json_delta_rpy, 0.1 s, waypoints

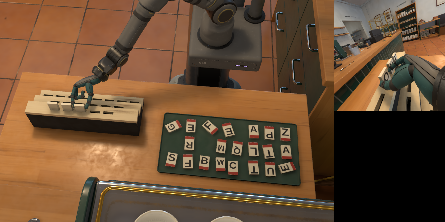R 474 -460 139, 90 -2 -43, -1 -100 1, 18, tips 12 18 104, 13 60 106, 5 38 53. Base. Camera 1171 -79 1334, -51 -6 -86, -10 99 -1

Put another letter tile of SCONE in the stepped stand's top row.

{"arm": {"position": {"x": 0.0, "y": 0.1, "z": 1.1}, "grip": 0.24, "thumb": {"thumb_x": -0.1, "thumb_y": -1.3, "thumb_z": 0.0}, "index": {"index_x": -0.3, "index_y": 1.9, "index_z": 0.1}, "middle": {"middle_x": 0.0, "middle_y": -0.8, "middle_z": 1.1}}, "base": {"forward": 0.5, "left": 0.4, "turn_left": 0.0}}
